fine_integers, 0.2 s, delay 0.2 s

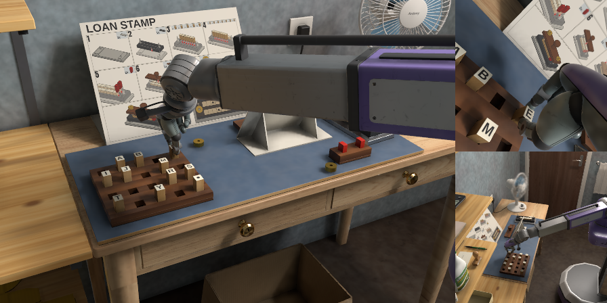R 717 374 58, 1 -14 -99, 100 6 0, 0, tips 15 35 121, 16 63 122, 6 33 81, -8 30 74, -16 31 64. Base. Camera -160 612 566, 80 -33 -50, -38 -93 1
71725,37404,5778,20820,22129,-1426,0,1505,3486,12122,1568,6261,12228,635,3337,8051,-835,2990,7356,-1644,3067,6402,0,0,0

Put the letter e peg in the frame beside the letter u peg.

71710,37393,6050,20820,22129,-1429,46,1659,4708,11650,1779,5096,11918,689,3189,7408,-825,2826,6733,-1544,2967,6002,8,12,0
